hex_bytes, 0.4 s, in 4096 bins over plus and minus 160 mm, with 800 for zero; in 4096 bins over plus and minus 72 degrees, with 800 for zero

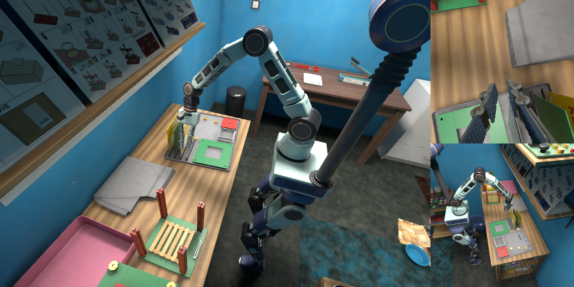R -97 768 797, -12 94 -33, -98 -5 21, 21. Base. Camera 928, 5 68 73, 100 -7 0

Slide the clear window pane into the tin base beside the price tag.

4BB7F96ED800800800D90800800800
